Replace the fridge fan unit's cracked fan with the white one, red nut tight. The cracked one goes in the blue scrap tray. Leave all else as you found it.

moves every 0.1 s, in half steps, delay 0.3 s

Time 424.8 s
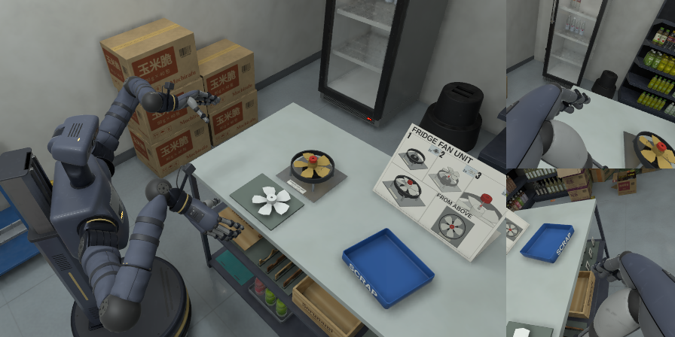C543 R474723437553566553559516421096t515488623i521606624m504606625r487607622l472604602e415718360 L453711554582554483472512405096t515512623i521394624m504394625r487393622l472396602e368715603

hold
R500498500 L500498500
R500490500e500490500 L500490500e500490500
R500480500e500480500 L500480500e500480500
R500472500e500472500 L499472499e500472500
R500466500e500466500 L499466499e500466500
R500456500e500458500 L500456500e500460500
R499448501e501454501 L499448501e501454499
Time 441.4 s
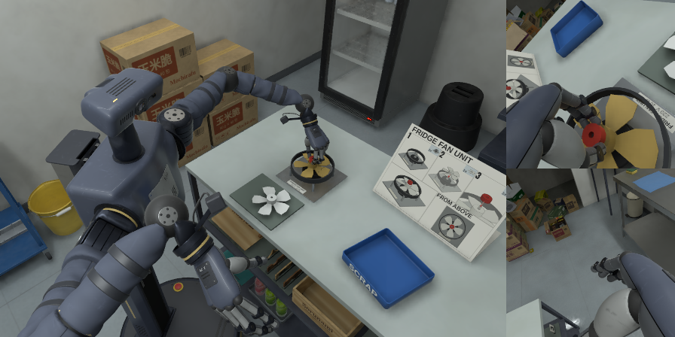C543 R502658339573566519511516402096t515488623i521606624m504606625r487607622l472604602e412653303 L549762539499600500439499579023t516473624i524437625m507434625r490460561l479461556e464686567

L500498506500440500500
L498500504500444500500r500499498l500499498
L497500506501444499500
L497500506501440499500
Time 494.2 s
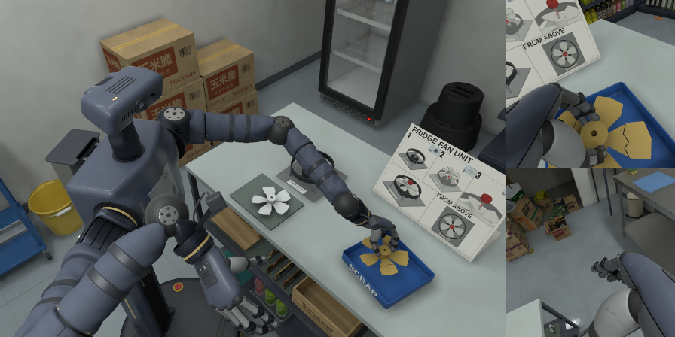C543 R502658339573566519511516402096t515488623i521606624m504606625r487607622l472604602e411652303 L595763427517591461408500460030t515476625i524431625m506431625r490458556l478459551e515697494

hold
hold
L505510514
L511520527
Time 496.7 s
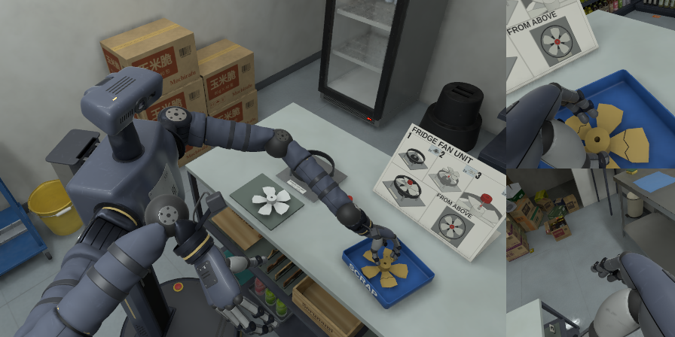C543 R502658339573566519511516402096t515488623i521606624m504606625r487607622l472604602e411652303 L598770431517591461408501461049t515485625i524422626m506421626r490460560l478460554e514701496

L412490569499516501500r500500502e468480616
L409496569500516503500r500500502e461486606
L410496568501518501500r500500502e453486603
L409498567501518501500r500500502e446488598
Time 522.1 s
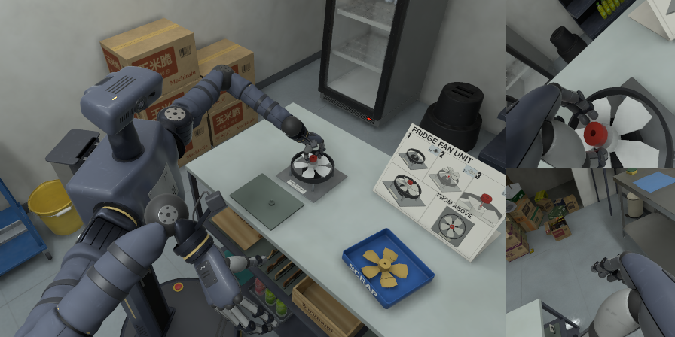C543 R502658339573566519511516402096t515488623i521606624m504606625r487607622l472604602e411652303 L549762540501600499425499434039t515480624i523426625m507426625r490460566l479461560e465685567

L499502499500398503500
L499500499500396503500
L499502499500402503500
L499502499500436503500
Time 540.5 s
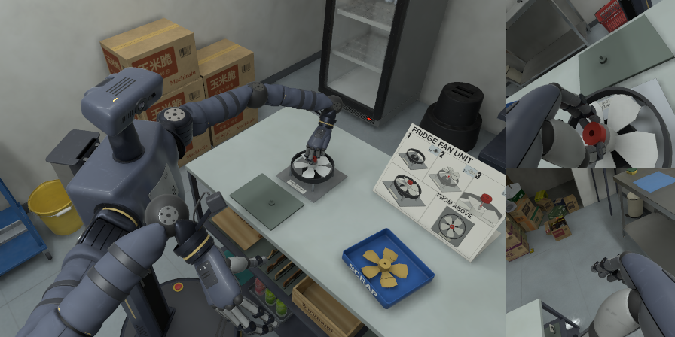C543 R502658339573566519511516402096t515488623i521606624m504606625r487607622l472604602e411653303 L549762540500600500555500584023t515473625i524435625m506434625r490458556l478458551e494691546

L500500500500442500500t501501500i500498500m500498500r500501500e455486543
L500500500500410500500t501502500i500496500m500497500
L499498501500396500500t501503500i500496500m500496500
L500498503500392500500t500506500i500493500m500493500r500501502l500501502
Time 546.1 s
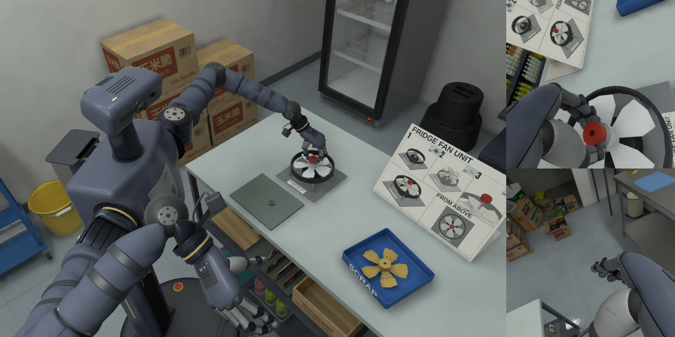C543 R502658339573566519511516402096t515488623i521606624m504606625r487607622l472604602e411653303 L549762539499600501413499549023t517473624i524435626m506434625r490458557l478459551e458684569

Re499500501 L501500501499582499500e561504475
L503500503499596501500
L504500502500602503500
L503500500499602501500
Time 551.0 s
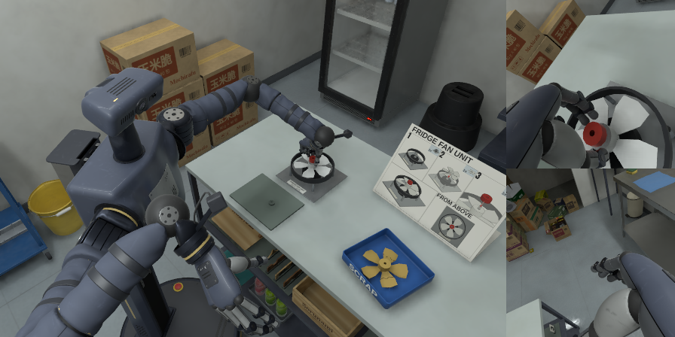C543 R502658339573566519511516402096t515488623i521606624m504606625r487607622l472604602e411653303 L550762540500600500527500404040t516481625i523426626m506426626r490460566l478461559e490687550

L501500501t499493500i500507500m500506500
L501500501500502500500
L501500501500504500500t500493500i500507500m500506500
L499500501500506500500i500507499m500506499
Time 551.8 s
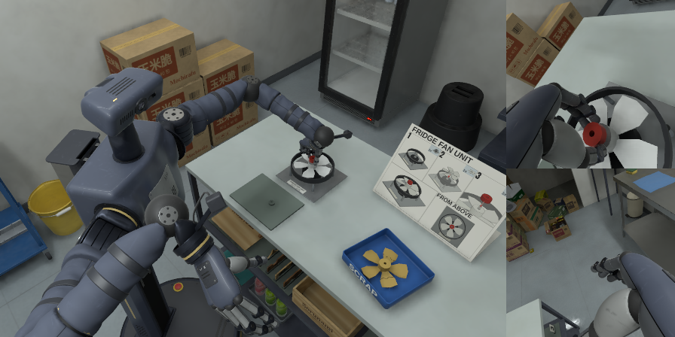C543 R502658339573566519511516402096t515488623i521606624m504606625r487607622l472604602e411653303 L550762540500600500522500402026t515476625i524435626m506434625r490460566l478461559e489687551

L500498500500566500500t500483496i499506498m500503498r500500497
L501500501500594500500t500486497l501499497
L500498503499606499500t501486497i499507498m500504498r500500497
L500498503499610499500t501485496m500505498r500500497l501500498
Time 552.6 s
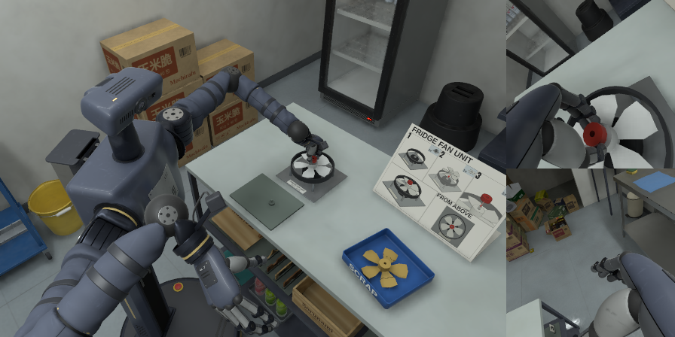C543 R502658339573566519511516402096t515488623i521606624m504606625r487607622l472604602e411653303 L550762540499600500423499436024t516474625i524435625m506435625r490460561l479460555e467685565

L500500503500574500500
L501498501500566500500
L501500501499560499500t499485496m500506498r500499499l500499498
L501500504499556499500
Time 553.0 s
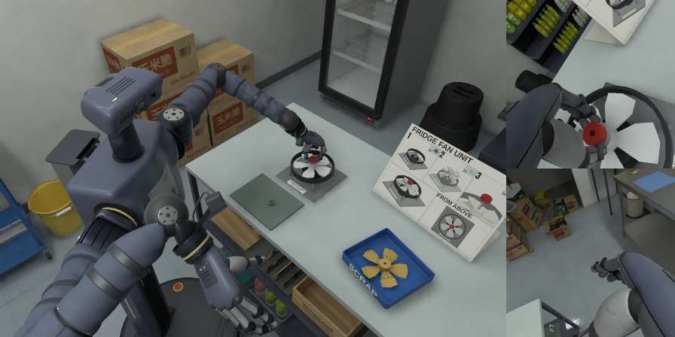C543 R502658339573566519511516402096t515488623i521606624m504606625r487607622l472604602e411653303 L549762540499600500400499495024t516473625i524435626m506435625r490459558l478459553e457684569

L501498504500556500500
L503500503499558501500i499509497r499499499
L501500501499558501500
L501498501499558499500
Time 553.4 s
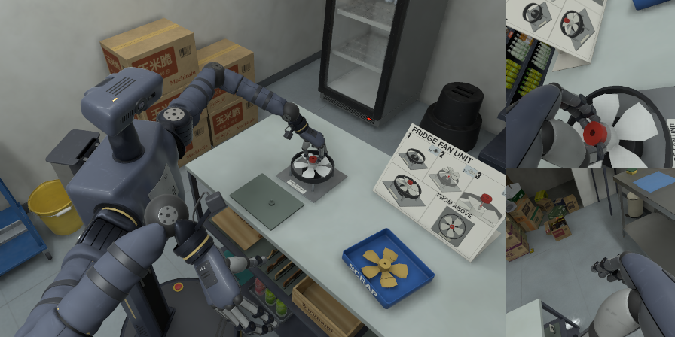C543 R502658339573566519511516402096t515488623i521606624m504606625r487607622l472604602e411653303 L550762540500600501407499538024t516473625i524435626m506435625r490459557l478458551e457684569

L500498503500566500500e542502486
L501498501499582501500
L501500501499594501500
L501500501499602501500
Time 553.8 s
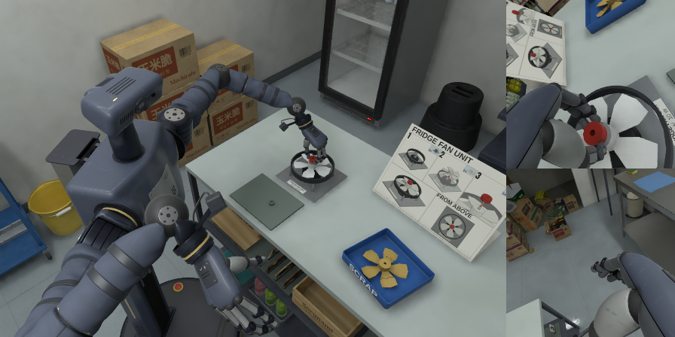C543 R502658339573566519511516402096t515488623i521606624m504606625r487607622l472604602e411652303 L549762540500600501433499575024t516473625i524434626m506434625r490458556l478458551e463685567

L501498501500608500500e596518439
L501500501500610500500
L501498499500596503500
L500498500500554503500
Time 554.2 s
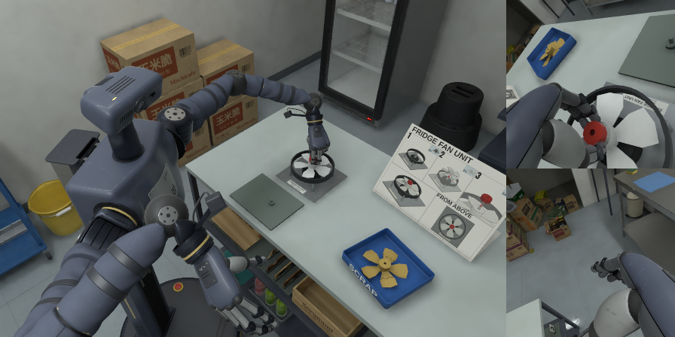C543 R502658339573566519511516402096t515488623i521606624m504606625r487607622l472604602e411652303 L550762540501600500502500600024t516473624i524434625m506434625r490458556l478458551e481688558

L500498500500518503500
hold
Lt499487497r500499500
Lt499491498i498508498m500505498
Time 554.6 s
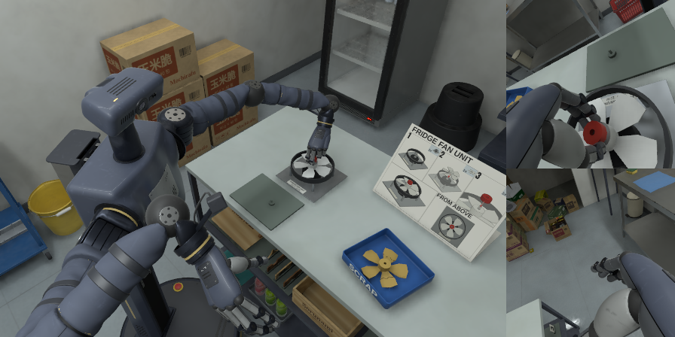C543 R502658339573566519511516402096t515488623i521606624m504606625r487607622l472604602e411653303 L550762540500600500545500589024t515473624i524434625m506434625r490458556l478458551e491691548

hold
L500498500500494500500t500496499i499503499m500502499
L500498500500482500500t500499500i501500500m500499500r500501500
L500500500501452499500t500501500i501498500m500498500e461482538
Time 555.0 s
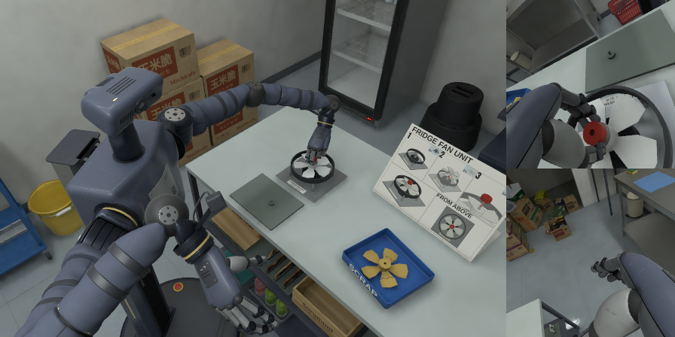C543 R502658339573566519511516402096t515488623i521606624m504606625r487607622l472604602e411653303 L550762540500600500545500589024t515473625i524434625m506434625r490457556l478458551e492691548

L500500500501416499500t500502500i500497500m500497500
L497498500500394500500t501504500i500496500m500496500
L496498501499388499500t501506500i499493500m500494500r500501502l500501501
L499498501499396499500i499495500m500496500r500501506l501502505
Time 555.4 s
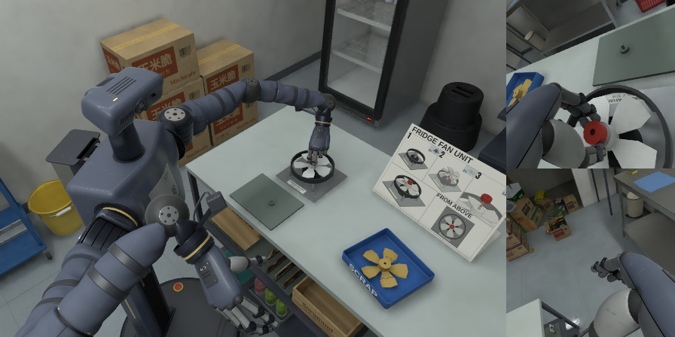C543 R502658339573566519511516402096t515488623i521606624m504606625r487607622l472604602e411652303 L550763540500600501511499599028t515475625i525432626m506432625r490458556l478458551e484688555

L500498500499406499500i499497500r500501506l500501504
L499500499499416499500t500501500r500501503l500500504
L499500499499428499500i500501500r500500502l500501504
L500500500499438499500r500499503l501501504
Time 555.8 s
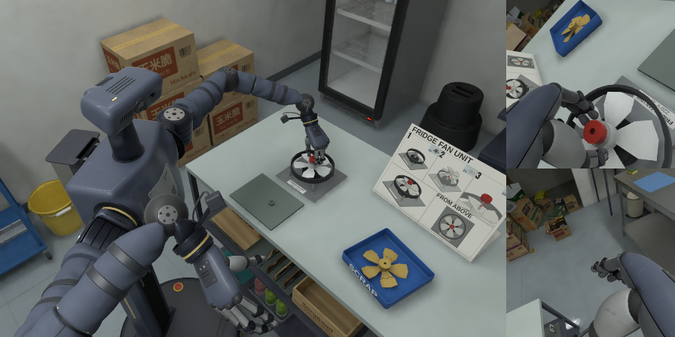C543 R502658339573566519511516402096t515488623i521606624m504606625r487607622l472604602e411652303 L550762540499600501439499579039t515480625i524426626m506426625r490459561l478460554e465685566

L500500500500444500500r500499503l501501503
L499500499500444500500r500500502
L500498497500442500500r500501501
L500500500500442500500r500501501
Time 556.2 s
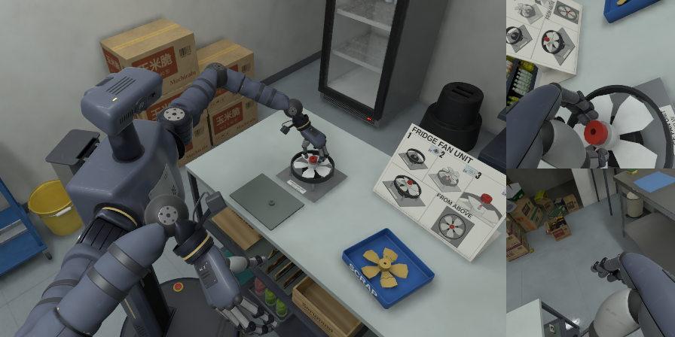C543 R502658339573566519511516402096t515488623i521606624m504606625r487607622l472604602e411652303 L549763540499600500409499542039t515481625i524426626m506426625r490459564l479461559e457684569

L501500501501442499500
L503500500501440499500
L503500500500428500500
L501500501500416500500
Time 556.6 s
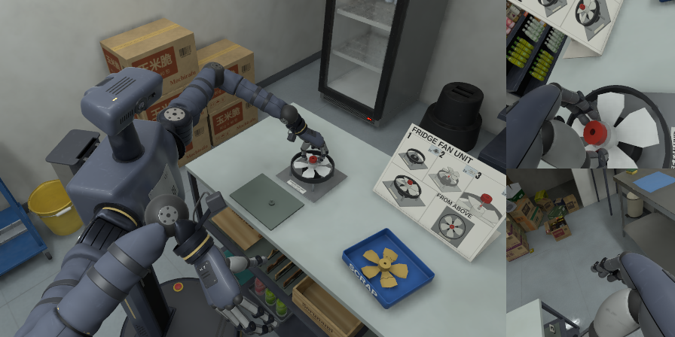C543 R502658339573566519511516402096t515488623i521606624m504606625r487607622l472604602e411652303 L549762540499600500400499500039t515481625i524426626m506426625r490460566l479461559e457684569

Re501500501 L501498499500404500500e561502477
L501500499500394500500
L503498500501390499500
L499502499501388501500
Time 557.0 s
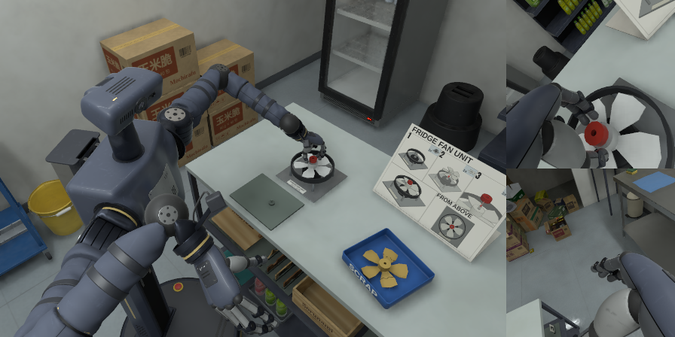C543 R502658339573566519511516402096t515488623i521606624m504606625r487607622l472604602e411652303 L549763540500600499417499444039t515481625i524426626m506426625r490460566l479461559e465685567

L499500499500386503500e586508443
L499502499500388503500
L499500499500416503500
L497500497500460503500
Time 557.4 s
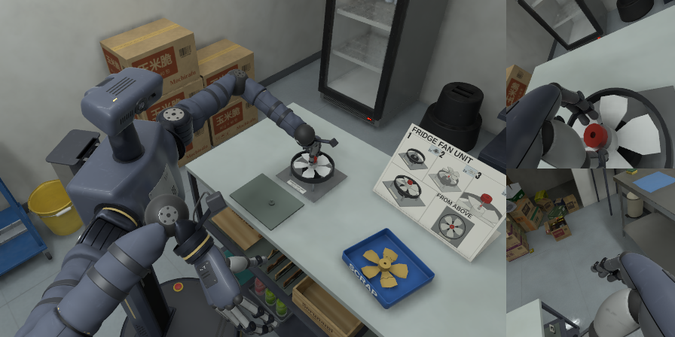C543 R502658339573566519511516402096t515488623i521606624m504606625r487607622l472604602e411653303 L550762540501600500485500401039t515481625i524426626m506426625r490460566l479461559e482687557

hold
hold
hold
hold
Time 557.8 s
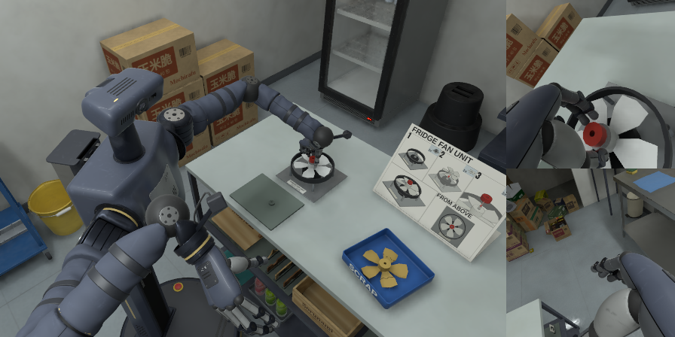C543 R502658339573566519511516402096t515488623i521606624m504606625r487607622l472604602e411653303 L550762540501600500523500403039t515481625i524426626m506426625r490460566l479461559e489688551

Lt500494500i500506500m500505500
L501500501499502501500
L501500501499504501500t500494500i500506500m500505500
L500500500500506500500t500494500i500506500m500505500
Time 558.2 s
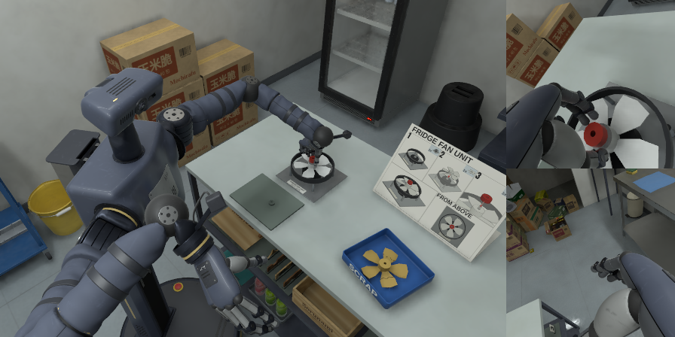C543 R502658339573566519511516402096t515488623i521606624m504606625r487607622l472604602e411653303 L550762540500600500523500403037t515480625i524428626m506427625r490460566l479461559e489688551

L500500500500508500500t500500499i500506500m500505500
L500500500500512500500i500501500m500505500
L500500500500522500500t500492498i499504499m500502499
L500500500500536500500t501481496i499508498m500505498r500499498l500500498
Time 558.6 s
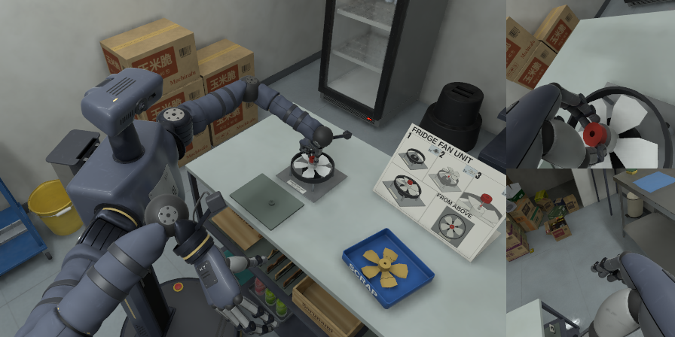C543 R502658339573566519511516402096t515488623i521606624m504606625r487607622l472604602e411653303 L550762540500600500519500402026t516475625i524434626m506433626r490460566l479461559e489688552

L501500499500566500500t501475493i499511496m500508496r500500497l501500497
L501500501500596500500t501477493i499512496e435486548
L500500503499610499500t502476493i498513496m499510496r500500497l501499497
L500500503499612499500t503475492m499510496r500500497
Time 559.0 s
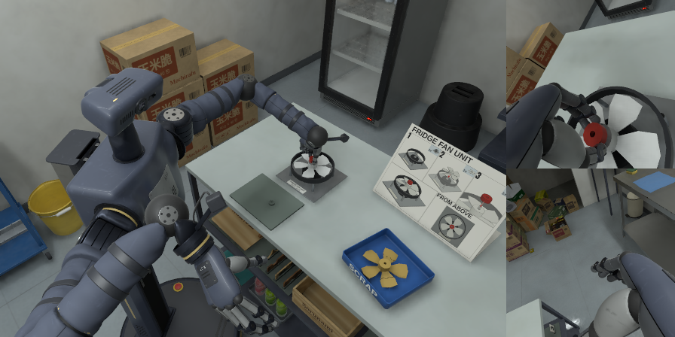C543 R502658339573566519511516402096t515488623i521606624m504606625r487607622l472604602e411653303 L550762540499600500489500401024t515473624i524435626m506434625r490460564l479461558e484687556

L500500503501612499500l500500498
L500500503501608499500r500500497l500500498
L500500503499592499500
L500500503497576500500i498513496r500499497l500499498
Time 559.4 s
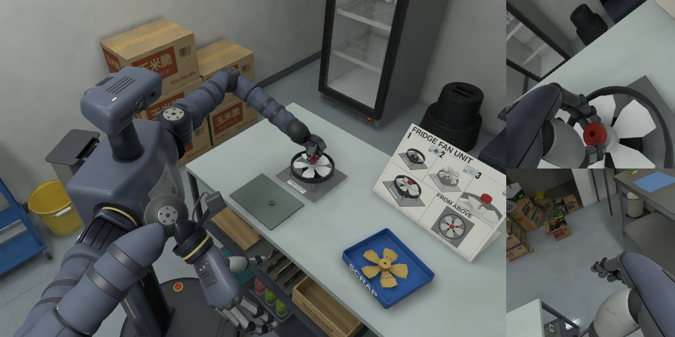C543 R502658339573566519511516402096t515488623i521606624m504606625r487607622l472604602e411652303 L550762540499600500419499441023t516473624i524435626m506435625r490460561l479460555e466685566

L500500503499568499500
L503500503499548499500
L503500503499520499500t500476492r499499499l500499499
hold
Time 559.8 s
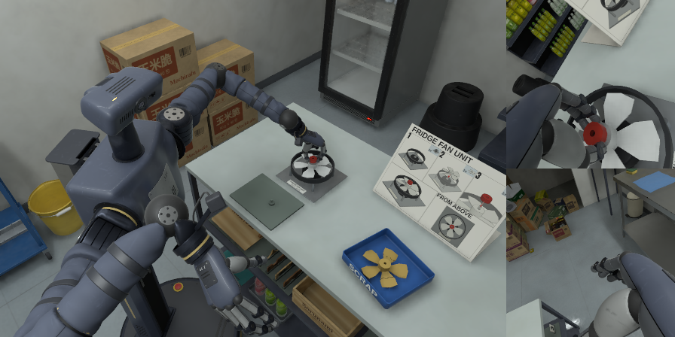C543 R502658339573566519511516402096t515488623i521606624m504606625r487607622l472604602e411652303 L550762539499600501400499498023t517472624i525435626m505435625r490459558l479460552e457684569

hold
L501500501499520501500r500499499
L500500500499542501500
L500500500500550500500
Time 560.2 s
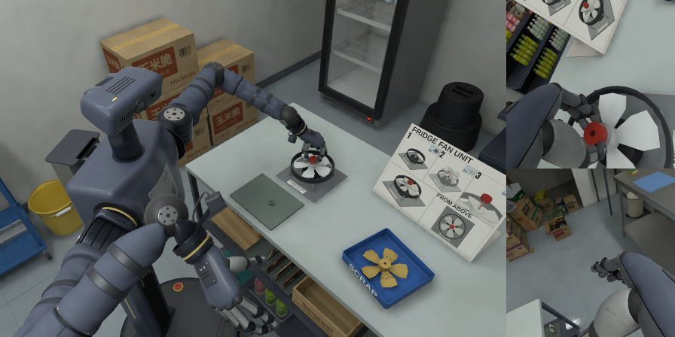C543 R502658339573566519511516402096t515488623i521606624m504606625r487607622l472604602e411652303 L550762540500600501400500508023t517473624i525435626m505435625r490458557l478459551e457684570

L500500500500552500500
L500500500500554500500t498479493m501508497r500499499
L500500500500554500500t498476492i497514495m501509496
L500500500500554500500
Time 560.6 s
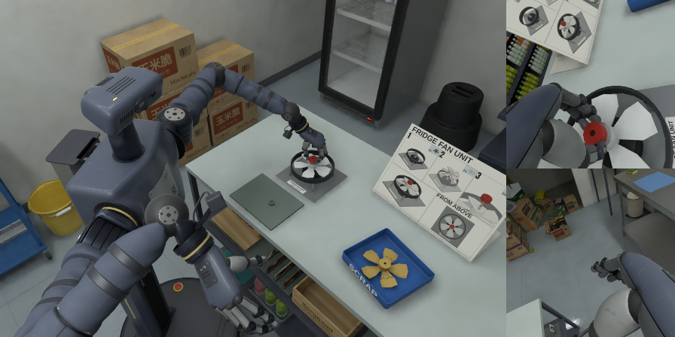C543 R502658339573566519511516402096t515488623i521606624m504606625r487607622l472604602e411652303 L550762540500600500409500541022t517472624i525435626m505435625r490458556l478459551e457684569

L500500500500554500500
L501500499500554500500t496477492
L501498499499550499500e536502486
L501498499499538499500
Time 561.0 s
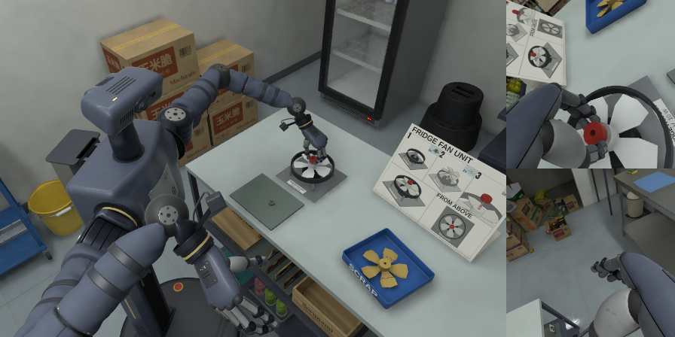C543 R502658339573566519511516402096t515488623i521606624m504606625r487607622l472604602e411652303 L550763540500600500428500569022t519472624i524435626m506435625r490457556l478459551e461685568

L501498499501526499500t492477492i499513496
L500500500501520499500
L500500500500520500500
L500498500500520500500t489477492m500508497
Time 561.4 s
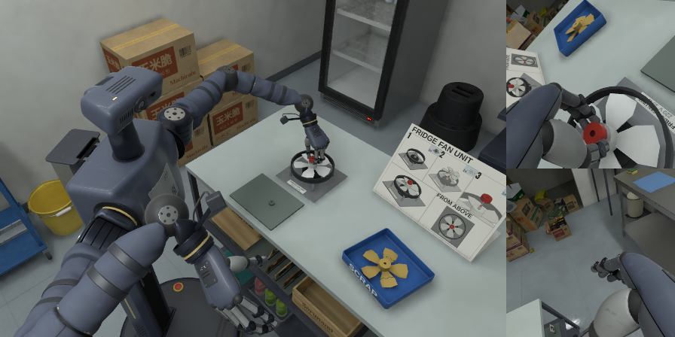C543 R502658339573566519511516402096t515488623i521606624m504606625r487607622l472604602e411652303 L550763540500600500454500589021t521472624i523436625m506436624r490457556l478459551e468686565

L501500499500518500500
L501500499500512500500
Lt488477492i498512496
hold
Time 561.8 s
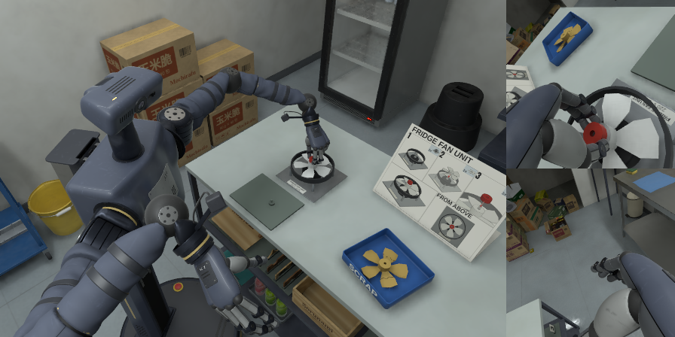C543 R502658339573566519511516402096t515488623i521606624m504606625r487607622l472604602e411652303 L549763540500600500466500594021t521471624i524436625m506436624r490457556l478459551e471687563

Lt487477491
Lt494484495i499509497m500506498
L503498500t496494498i500503499m500502499
L503496500t500501500i500499500m500499500
Lt499502500i500498500m500498500
L500492500t499503500i500497500m500497500
L500484500t498503500i500496500m500496500
